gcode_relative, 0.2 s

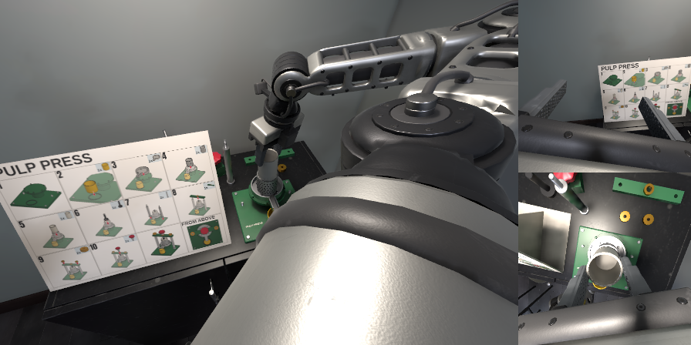R 275 -407 195, 20 -6 -98, -27 -96 0, 49. L 425 150 423, 69 -61 -39, -72 -63 -30, 110. Base. Head -57 47. Camera 83 -67 550, 37 -57 -73, -84 -54 0

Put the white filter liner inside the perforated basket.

T1 G91 G1 X0.3 Y0.1 Z-4.1 A0.0 B0.0 C0.0 S46.8
